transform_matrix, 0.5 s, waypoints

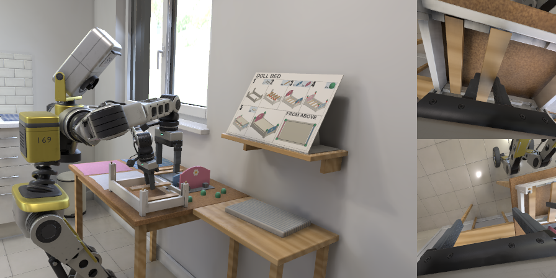R 261 -377 247, 0 0 -100, 0 100 0, 110. L 348 -90 74, 17 0 -98, 0 100 0, 29. Base. Camera -316 -1362 547, 60 78 -18, 80 -60 6
right matrix: -1.000 0.000 0.000 0.261 0.000 1.000 0.000 -0.377 0.000 0.000 -1.000 0.247; gripper: 0.110
left matrix: -0.985 -0.002 0.174 0.348 -0.002 1.000 -0.001 -0.090 -0.174 -0.001 -0.985 0.074; gripper: 0.029
base: 0.000 0.000 0.000

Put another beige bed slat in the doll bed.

right matrix: -1.000 0.000 0.000 0.261 0.000 1.000 0.000 -0.378 0.000 0.000 -1.000 0.248
left matrix: -0.985 -0.006 0.171 0.348 -0.007 1.000 -0.005 -0.090 -0.171 -0.006 -0.985 0.066; gripper: 0.020
